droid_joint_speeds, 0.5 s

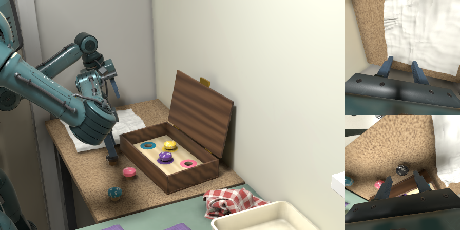R joints 50 15 -88 99 38 -89 94, 371 0 57, 22 -4 -98, 16 99 -1, 58. L joints 5 0 14 110 0 -98 71, 428 309 80, 28 4 -96, -96 10 -28, 50. Torso joints 485. Base. Camera 122 -1456 841, 26 87 -43, 95 -30 -3

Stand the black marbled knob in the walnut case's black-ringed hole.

[-0.09, -0.02, -0.04, -0.16, -0.09, 0.16, -0.03, 0.48, 0.00, 0.00, 0.00, 0.00, 0.00, 0.00, 0.00, 0.54, 0.000, 0.000, 0.000, 0.000]
